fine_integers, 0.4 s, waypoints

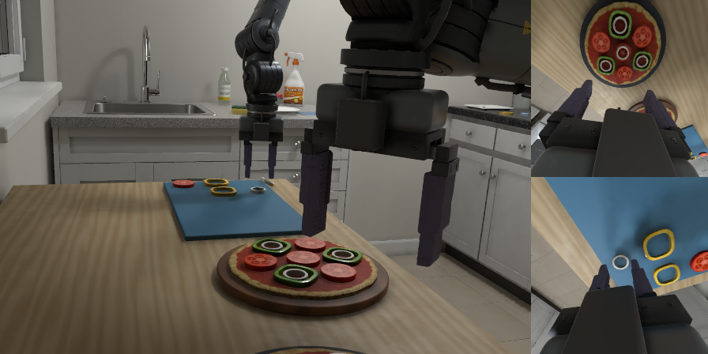R 222 -447 918, -1 0 -100, 96 -27 -1, 41. L 333 279 1033, 0 0 -100, 64 -77 0, 94. Base. Camera 543 667 1180, -28 -93 -23, -96 28 4
22157,-44680,91791,-24941,-19002,30,4121,33268,27889,103345,29552,10609,23,9400,0,0,0

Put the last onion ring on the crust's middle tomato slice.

22086,-44946,91055,-24951,-19019,41,4121,33294,27925,103361,29608,10595,42,9400,6,-46,-1
